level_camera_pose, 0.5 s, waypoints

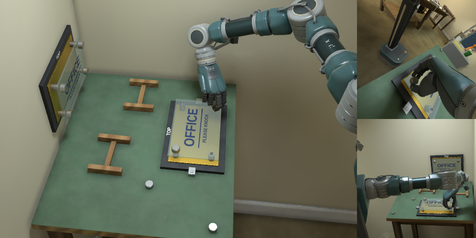R 130 1010 1013, 0 100 0, 34 0 -94, 18, tips 14 28 124, 24 61 126, 6 61 126, -10 40 65, -21 39 59. Base. Camera 1919, 1 73 68, 100 -1 0
R533752503500600500534500406018t500500500i500500500m500500500r500500500l500500500 B500500500

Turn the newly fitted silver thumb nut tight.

R533752503501600500427501431002t503517495i499491497m499490496r500500494l501501495
